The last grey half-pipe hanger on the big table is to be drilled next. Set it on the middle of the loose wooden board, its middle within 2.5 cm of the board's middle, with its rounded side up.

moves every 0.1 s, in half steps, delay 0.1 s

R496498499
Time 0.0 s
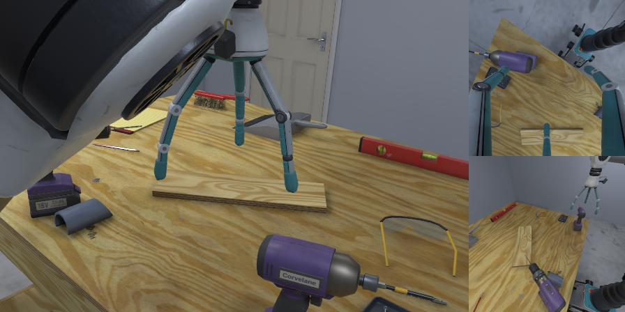C523 R502558383500600500421500561175t500404700i583548700m417548700e485500296

B499503505
B496511518
B492523535
B489534551
B486541563
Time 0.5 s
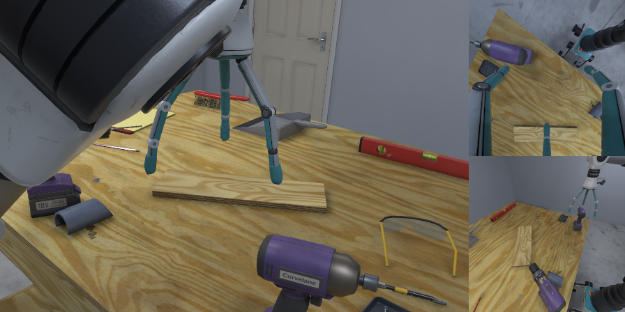C523 R491558395499600500416499554175t500404700i583548700m417548700e480499309

B485544569
B484542569
B486538563
B488530551
R512500492 B492521536
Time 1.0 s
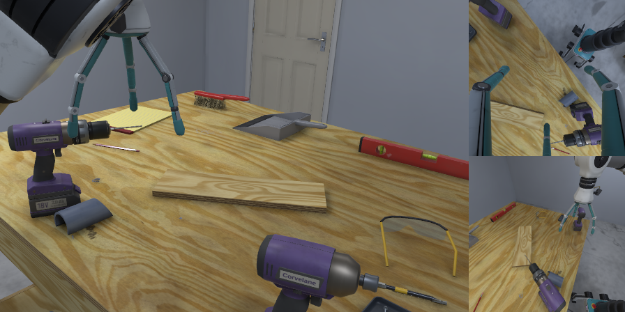C523 R452557427501600500406501533175t500404700i583548700m417548700e465500339

B496510518
hold
hold
hold
hold
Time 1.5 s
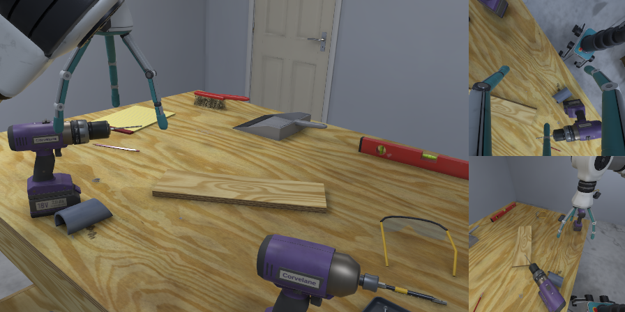C523 R450558429500600500405500530175t500404700i583548700m417548700e464501342

hold
hold
hold
hold
hold
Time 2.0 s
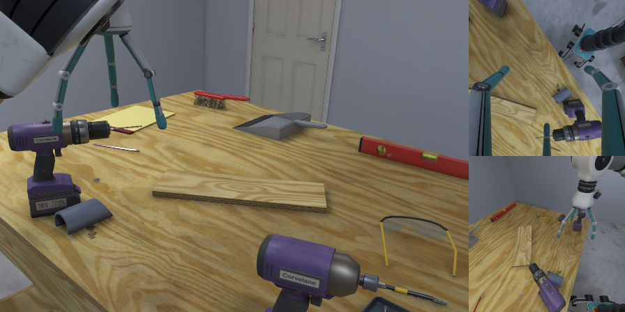C523 R449558430500600500405500530175t500404700i583548700m417548700e462500342

hold
R489504505502492496500t500504500i496498500m504498500
R480514514503482492500t500510500i492495500m509495500
R469526523505470488500t500512500i490494500m510494500
R463536530506462484500t500511500i490495500m509495500
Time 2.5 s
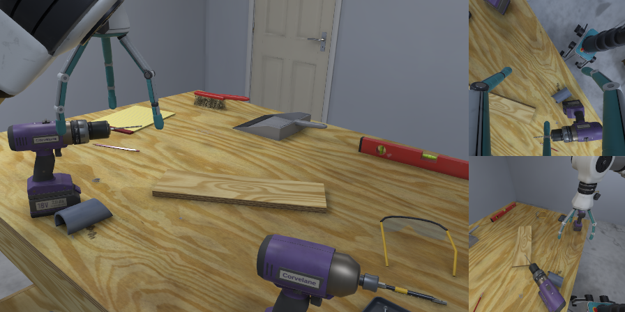C523 R447560432503600501403502523159t500414700i575543700m426543700e462499344

R459546532508458483500t500511500i490495500m509495500
R457552532508456481500t500511500i491495500m509495500
R457558532508454481500t500511500i491494500m509495500
R457562532508454481500t500511500i491494500m509494500
R456566534508452481500t500511500i491494500m510494500e507506529
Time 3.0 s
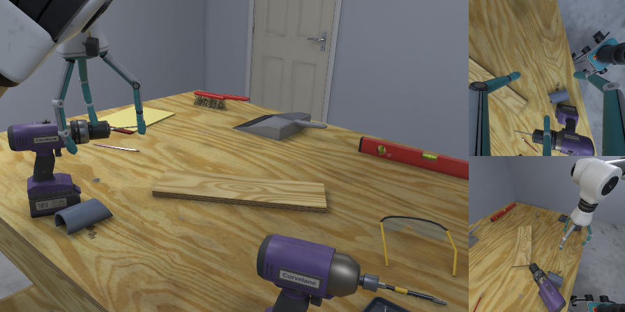C523 R441569438513599508401513497127t500431700i561535700m439535700e461498348

R456568534508452481500t500511500i490495500m510494500e518518536
R456570536508452483500t500511500i490495500m510495500e526526545
R456572538510454483500t500504500i494497500m506497500e519524548
R454574539510454483500t500519498i476486497m524486497e515520552
R454574539510454481500t500502500i498498500m502498500e516526558
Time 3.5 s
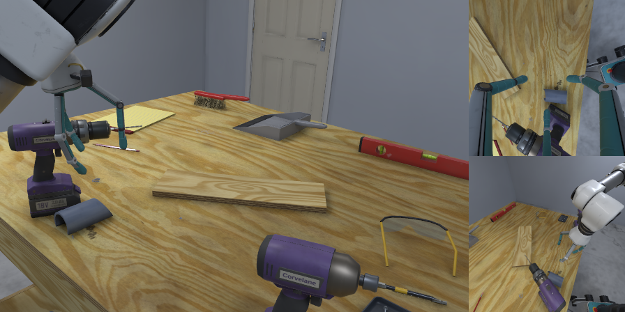C523 R434583446522596518409527467095t500446700i546527700m454527700e462499356

R452572539508452481500i504502500m496502500e518530562
R454572539508452481500e521538567
R456572538508452483500e519540566
R458568536510454483500e522546565
R463564532510456483500e516542556
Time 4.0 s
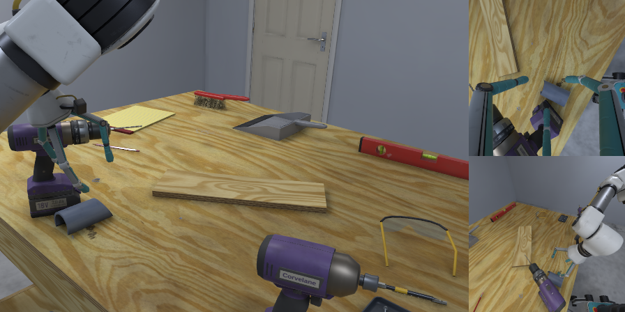C523 R425599456526591532431541440091t500448700i545526699m455526699e465506372

R467558529508456483500e517544550
R476550522508462485500e520544538
R482540516505466486500e519538526
R489530509505474490500
R491520505505480492500
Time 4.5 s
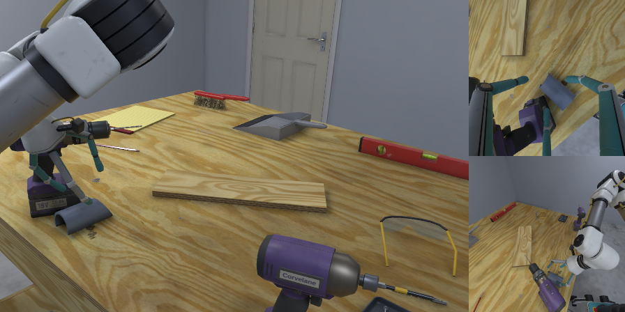C523 R420609461525587543453550427091t500448700i545526699m455526699e467512380

R494512503503486494500
hold
hold
hold
hold
hold
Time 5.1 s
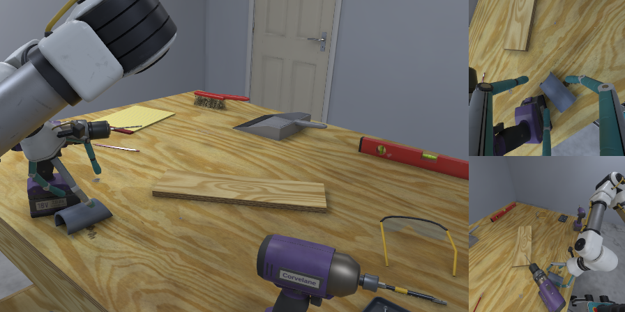C523 R420611462525586545459552425091t500448700i545526699m455526699e467513381

hold
R496496498
R494496497
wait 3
R495512506e511522513
R493528511502502500500e515538528
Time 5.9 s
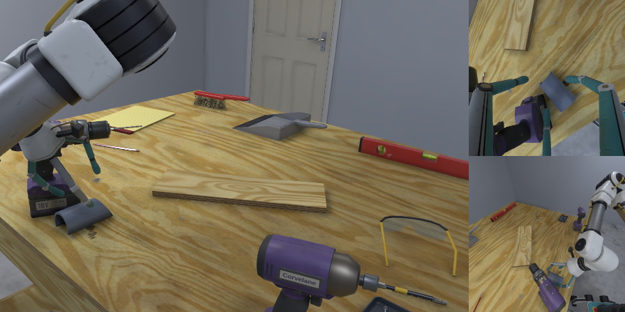C523 R419611462525586545459552425091t500448700i545526699m455526699e467513381

R492546517e512544541
R492556517e504538543
R493556511e498528538
R493552507t500503500i497499500m503499500e499524532
R496542504t500502500i497498500e500520524
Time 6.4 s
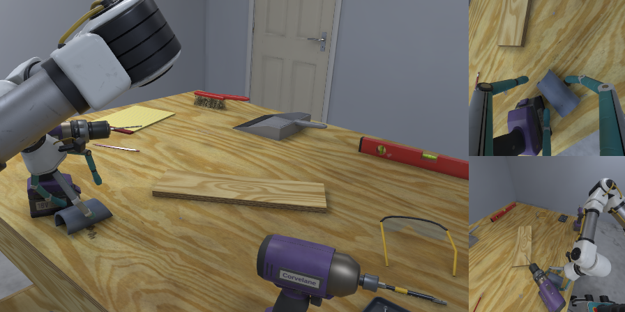C523 R418620465525585546458552426091t500448700i545526699m455526699e467519389

R496532500t500507499i491495499m509495499e502518516
R496520500t500501500i499500500m501500500
Rt500506500i494497500m506496500
Rt500500501i502501501m498501501
Rt500502500i498499500m502499500
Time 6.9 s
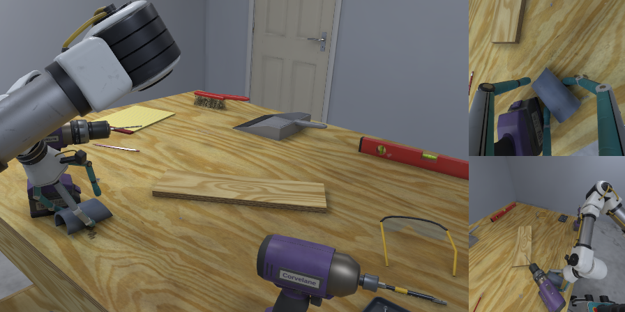C523 R418626465525585546458552426077t500455700i539523699m461522699e467521393

Rt500506500i495497500m505497500
Rt500512500i490494500m510494500
Rt500503500i497498500m503498500
Rt500504498i491495498m508496498
Rm509496498
R498494498t500507498i489494498m511495498
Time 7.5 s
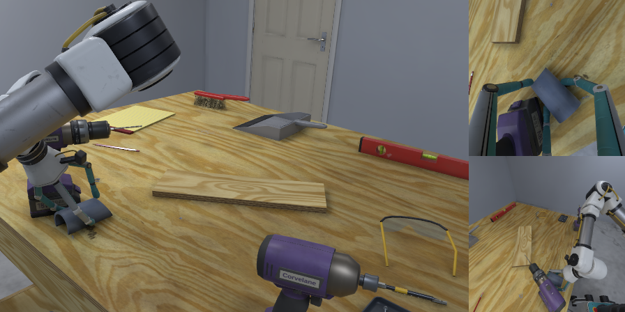C523 R418626465525585546458552426068t500460699i535520700m465520699e467521393

R500484498t500507500
R506468499
R522452502
R538440504
R554440506
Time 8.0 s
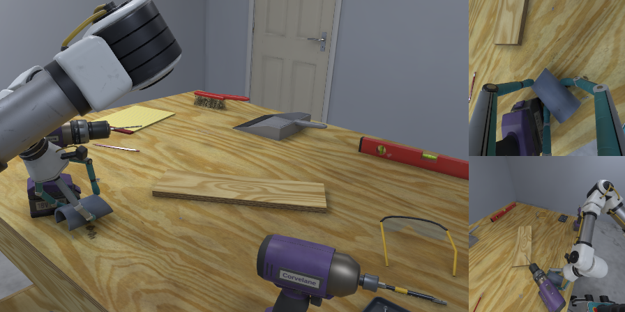C523 R420621466525585546458552426066t500462699i535520699m465520699e469520387

R560444506
R558454506
R550466505e531522449
R534478503i489496499
hold
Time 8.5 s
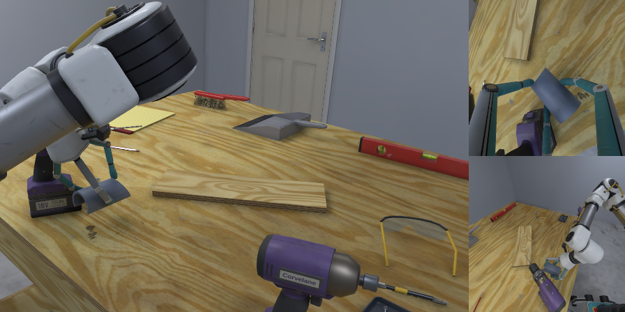C523 R431612467525585546458552426066t500462699i535520699m465520699e475522376

hold
hold
hold
hold
R515494508
R536490520
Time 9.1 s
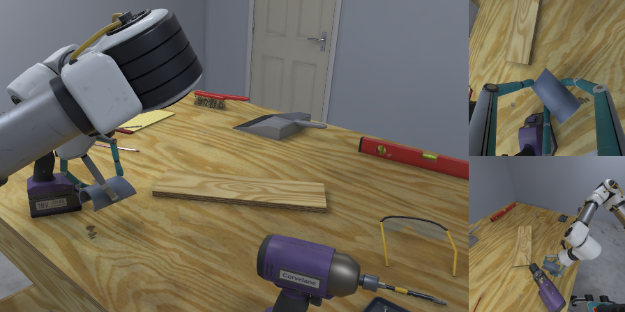C523 R433612467525585546458552426066t500462699i535521700m465520699e475522375

R567486535
R590486547
R607486555
R616488560500500498500e524540482
R622490563
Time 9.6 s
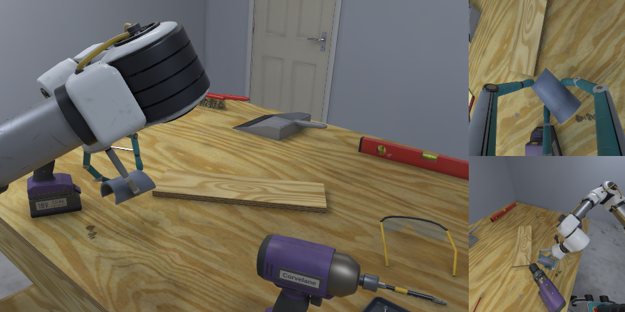C523 R448610475525586545458552425066t500462699i535521700m465520699e479527371

R622492565
R624494565
R622496563
R622498563
R622500563t500505499i489495498m511496499e505532529
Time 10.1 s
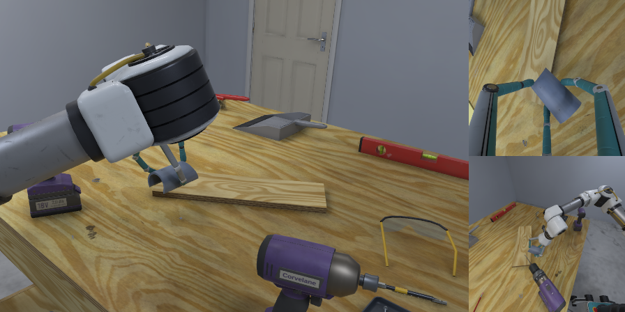C523 R473609488525586545458552425066t500462699i535521700m465520699e481532372

R622504563500500498500e502534538
R618508562e499536546
R611512558e497536550
R601518553
R586526545
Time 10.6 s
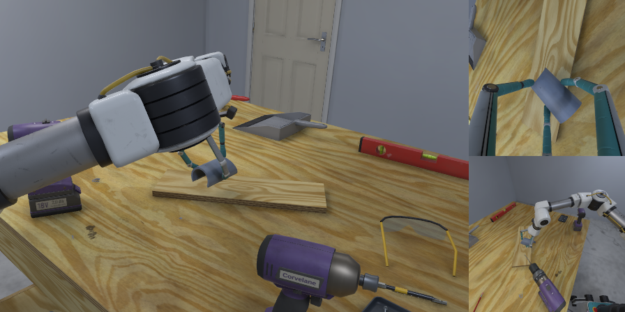C523 R497611501525586544458551425066t500462699i535521700m465521700e481538381

R569532535e492524543
R548536525
R529534515
R514530505
R504522502
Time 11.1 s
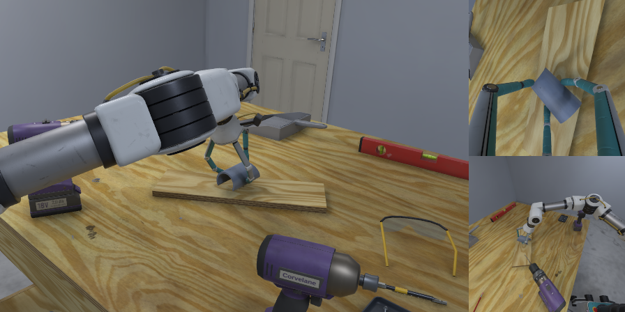C523 R509618507525586545459551425066t500462699i535521700m465521700e480542387

R498514500
R496508498
hold
hold
hold
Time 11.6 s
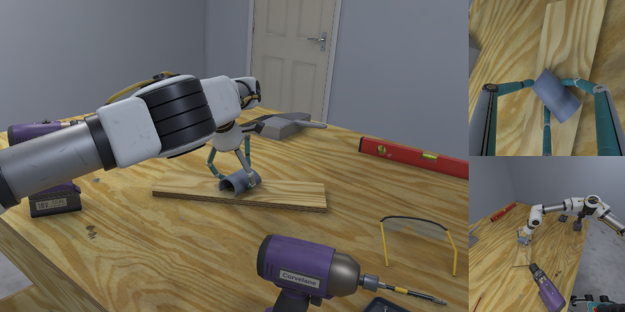C523 R510621508526585545459552425066t500462699i535521700m465521700e480543387

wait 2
R496498498t500503500i491497499m509497499
Rt500501500i497499500m503499500
Rt500499500i501500500m499500500
Rt500499500i501501500m499501500
Rt500498500i501501500m498501500
Rt500498500i502501500m498502500
Rt500495500i504502500m496503500
Ri503501500m498502500
hold
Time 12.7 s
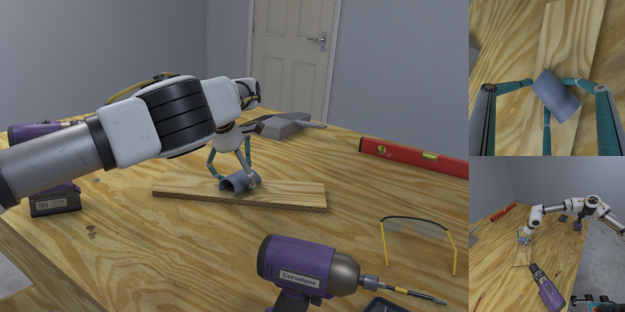C523 R509622508526586545459552425077t500456699i539523700m461523700e480543387

Rt500499500
R496492498t500497500i502501500m498501500
R496474498t500493500i505503500m494503500
R496450498t500498500i502501500m498501500
R496418500t500495500i505503500m495502500
R496392500t500490500i508505500m491504500
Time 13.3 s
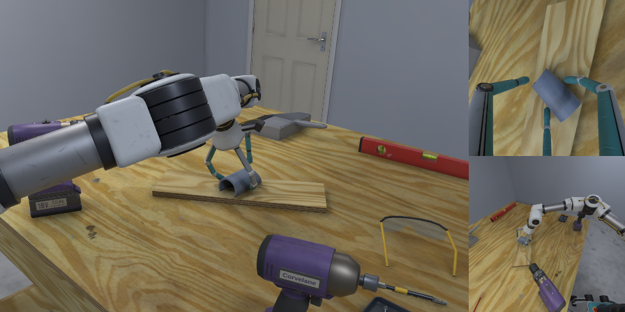C523 R509618508526586545459552425087t500451699i543525700m457525700e479540386

R496384498t500485500i513507500m487507500
R496388498e490476503
R498404498e489480505
R498424498e491486507
R498448498e493490507
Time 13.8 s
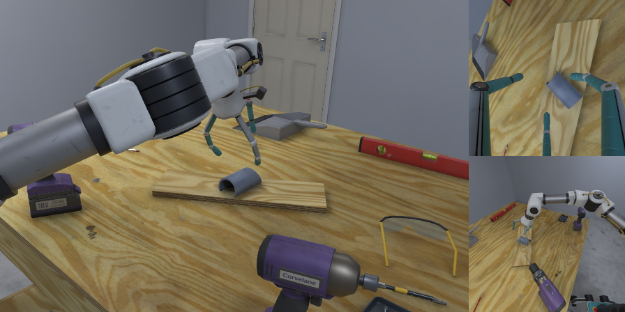C523 R509599508526586545459552425116t500435699i556532700m444532700e477535386

R496470498
hold
hold
hold
R496496498
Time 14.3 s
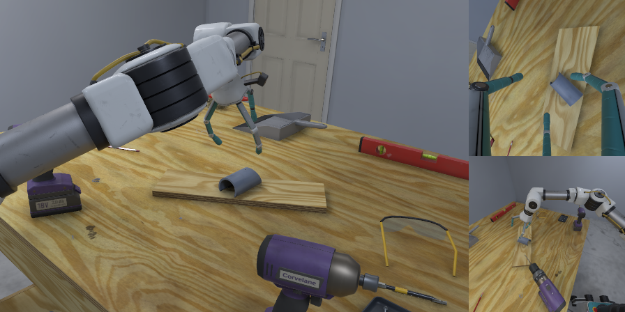C523 R509593508526586545459552425116t500435699i556532700m444532700e476533386

hold
hold
hold
hold
hold
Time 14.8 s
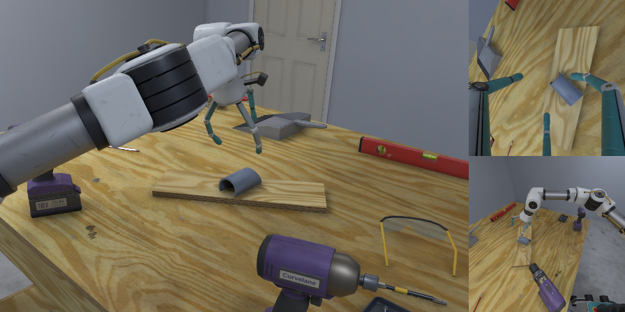C523 R509593508526586545459552425116t500435699i556532700m444532700e476533386

hold
hold
hold
hold
hold
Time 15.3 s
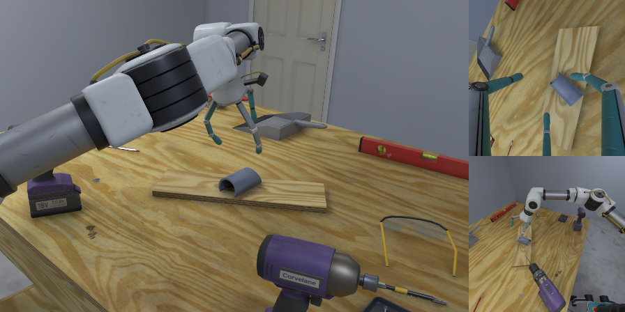C523 R509593508526586545459552425116t500435699i556532700m444532700e476533386

done
